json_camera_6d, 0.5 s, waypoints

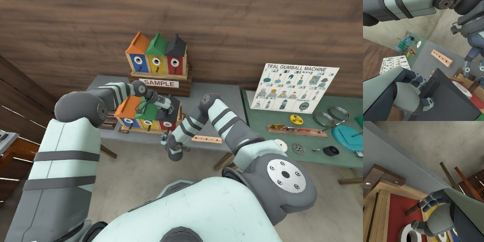R -79 73 751, 1 -77 64, -65 48 59, 29, tips 10 22 104, 18 65 104, 3 63 105, -8 34 54. L -84 -54 673, 3 36 93, -99 -9 6, 16, tips 11 -25 104, 20 -55 105, 5 -54 105, -8 -34 55. Base. Camera 1518, 0 -53 -85
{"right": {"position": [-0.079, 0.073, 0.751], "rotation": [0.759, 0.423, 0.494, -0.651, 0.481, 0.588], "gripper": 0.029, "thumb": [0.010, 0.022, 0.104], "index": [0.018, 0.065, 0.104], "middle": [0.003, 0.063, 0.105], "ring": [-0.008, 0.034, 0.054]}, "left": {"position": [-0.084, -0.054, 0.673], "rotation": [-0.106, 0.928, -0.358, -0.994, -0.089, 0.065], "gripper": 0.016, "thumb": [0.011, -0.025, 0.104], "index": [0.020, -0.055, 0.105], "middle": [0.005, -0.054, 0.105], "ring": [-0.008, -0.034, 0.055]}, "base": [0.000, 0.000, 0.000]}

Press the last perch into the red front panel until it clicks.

{"right": {"position": [-0.077, 0.065, 0.753], "rotation": [0.761, 0.414, 0.500, -0.647, 0.429, 0.630], "gripper": 0.026, "thumb": [0.012, 0.021, 0.104], "index": [0.020, 0.062, 0.105], "middle": [0.005, 0.058, 0.105], "ring": [-0.008, 0.034, 0.055]}, "left": {"position": [-0.086, -0.049, 0.682], "rotation": [-0.109, 0.921, -0.373, -0.994, -0.094, 0.058], "gripper": 0.001, "thumb": [0.013, -0.033, 0.102], "index": [0.020, -0.051, 0.104], "middle": [0.005, -0.052, 0.104], "ring": [-0.008, -0.035, 0.051]}, "base": [0.000, 0.000, -0.001]}
